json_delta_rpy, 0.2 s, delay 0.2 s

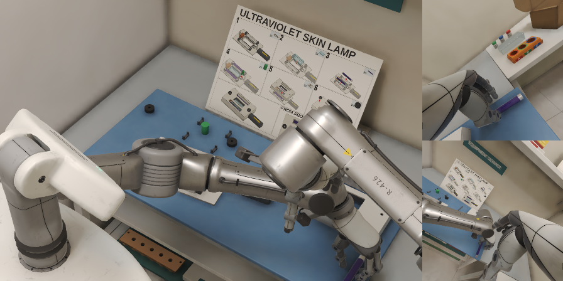R 488 -170 368, 0 0 -100, 100 0 0, 104, tips 9 -10 133, 25 112 135, 7 113 135, -11 113 131. L 640 -239 60, 0 0 -100, -5 100 0, 26, tips 15 -30 134, 26 -72 135, 7 -72 135, -11 -44 71. Base. Camera -279 -514 1315, 58 42 -70, 60 -80 2

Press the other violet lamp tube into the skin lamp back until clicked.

{"left": {"position": {"x": 0.3, "y": 0.0, "z": -8.7}, "rotation": {"roll": 0.0, "pitch": -0.4, "yaw": 0.5}, "grip": 0.21, "thumb": {"thumb_x": 0.3, "thumb_y": -3.5, "thumb_z": 0.0}, "index": {"index_x": 0.0, "index_y": 2.5, "index_z": 0.0}, "middle": {"middle_x": 0.2, "middle_y": 2.2, "middle_z": -0.2}}}
